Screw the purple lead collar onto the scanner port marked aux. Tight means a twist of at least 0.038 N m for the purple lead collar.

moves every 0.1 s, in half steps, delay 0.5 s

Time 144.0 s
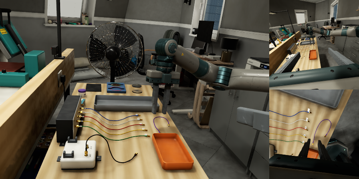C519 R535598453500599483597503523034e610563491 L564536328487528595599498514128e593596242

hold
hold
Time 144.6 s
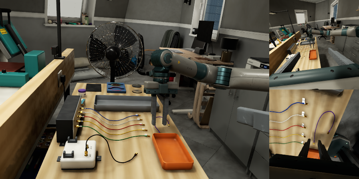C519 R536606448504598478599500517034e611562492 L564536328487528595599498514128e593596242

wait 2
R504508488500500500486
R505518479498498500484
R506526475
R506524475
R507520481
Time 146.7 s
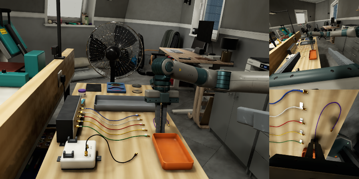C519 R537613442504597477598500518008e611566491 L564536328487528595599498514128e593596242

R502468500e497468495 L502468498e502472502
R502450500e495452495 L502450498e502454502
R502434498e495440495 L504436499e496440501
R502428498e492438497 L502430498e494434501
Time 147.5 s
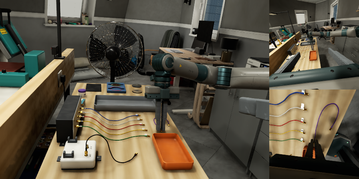C519 R537607443504597477598500518008e611560491 L564530328487528595599498514128e593590242

R502438498e495440495 L502438500e500442502
R502444498e497444495 L502444498e504448501
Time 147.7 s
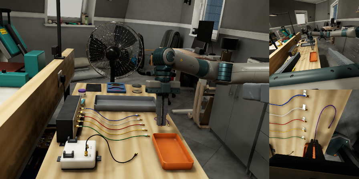C519 R537601442504597477598500518008e610555491 L564524328487528595599498514128e592584242

R502456498e497450495 L502456498e508458501
hold
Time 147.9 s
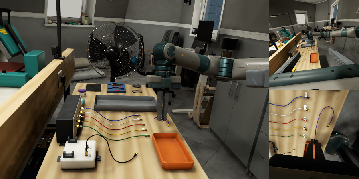C519 R537596443504597477598500518008e610550491 L564519328487528595599498514128e592579242

hold
hold
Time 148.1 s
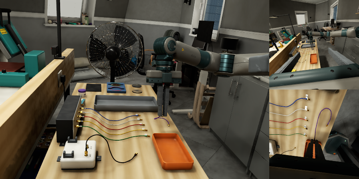C519 R537591443504597477598500518008e610545491 L564514328487528595599498514128e592574242

hold
hold
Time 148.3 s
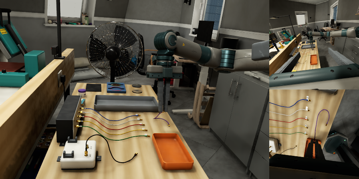C519 R537587442504597477598500518008e611540491 L564510328487528595599498514128e593570242

L504496499
hold
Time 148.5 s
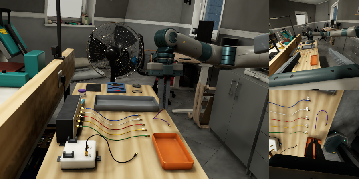C519 R537586442504597477598500518008e611539491 L564509328487528595599498514128e593569242

hold
hold
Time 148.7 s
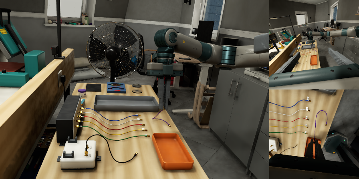C519 R537586442504597477598500518008e611539491 L564509328487528595599498514128e593569242

hold
R502518498502500500500
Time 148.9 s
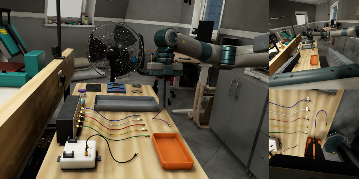C519 R537586442504597477598500518008e611538491 L564509328487528595599498514128e593569242

R502542498506500501500
R502576498508500501500
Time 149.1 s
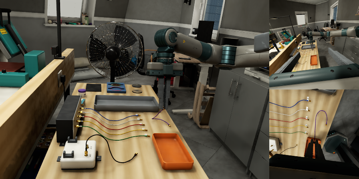C519 R537586442504597477598500518008e611538491 L564509328487528595599498514128e593569242

R502594498510500503500
R502596498510500503500
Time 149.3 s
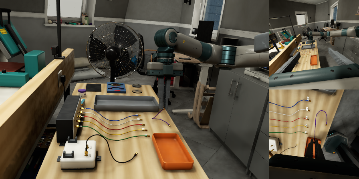C519 R537586442504597477598500518008e611538491 L564509328487528595599498514128e593569242

R502586498510500503500
R502566498
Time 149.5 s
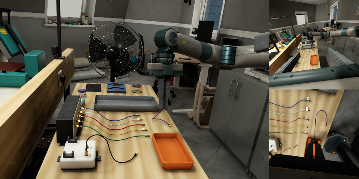C519 R537588442504598478598500518008e611540491 L564509328487528595599498514128e593569242

R502548498
R502534498
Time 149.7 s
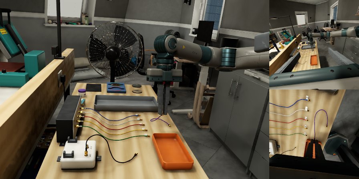C519 R537596442504598481598500518008e611542490 L564509328487528595599498514128e593569242

R502524500
R502518500
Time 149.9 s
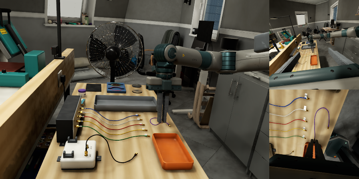C519 R537603442503599483598500518008e612545490 L564509328487528595599498514128e593569242

R502514500500500500512
hold
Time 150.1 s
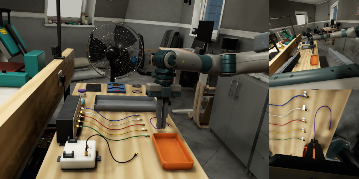C519 R537608442503599485598500518008e612547489 L564509328487528595599498514128e593569242

hold
hold
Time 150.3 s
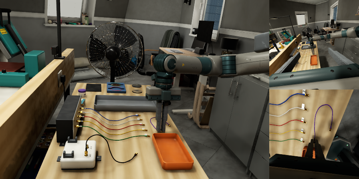C519 R537611442503599485598500518008e613548489 L564509328487528595599498514128e593569242

hold
hold
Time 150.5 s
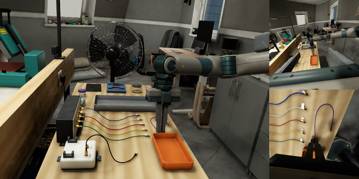C519 R537612442503599485598500518014e613549489 L564509328487528595599498514128e593569242

R503500494500498500500
R503502490500496500500
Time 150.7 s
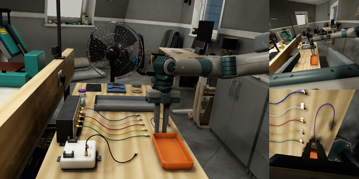C519 R537613442503599485598500518020e613549489 L564509328487528595599498514128e593569242

R503504490
hold
R503500496
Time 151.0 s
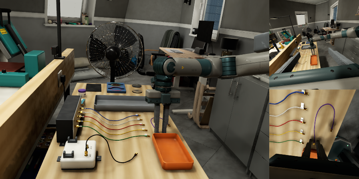C519 R537613442503599485598500518020e613549489 L564509328487528595599498514128e593569242

R502498498500500500480
hold
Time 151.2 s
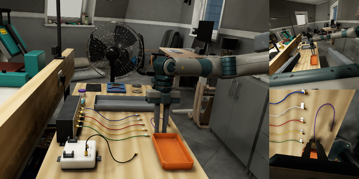C519 R537613442503599485598500519020e613549488 L564509328487528595599498514128e593569242

hold
hold
